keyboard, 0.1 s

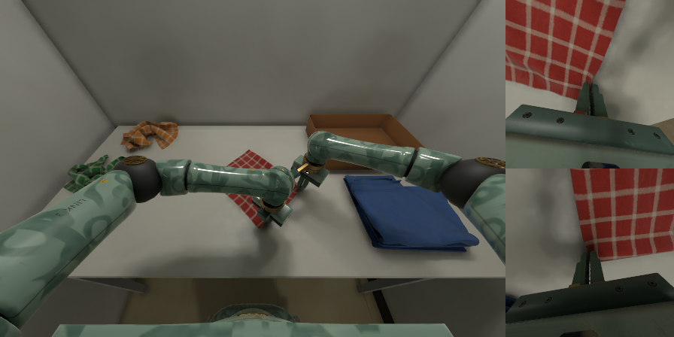R 184 529 370, -8 100 -1, -75 -5 66, 4. L 52 528 243, -1 100 6, 74 5 -67, 4. Base. Head 0 49. Camera 552, 0 75 66, 100 0 0

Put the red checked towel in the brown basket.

R> a2 r5 w2 x4 L> a1 r5 w2 x4
